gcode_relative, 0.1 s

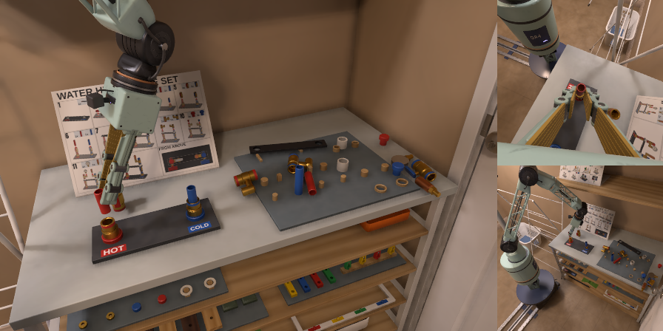R 588 63 146, -40 23 -89, 51 86 -1, 20. Base. Camera 137 -496 623, 75 35 -55, 40 -92 -4

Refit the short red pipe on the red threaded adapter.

G91 G1 X-0.2 Y0.7 Z-2.4 A0.0 B0.0 C0.0 S0.0
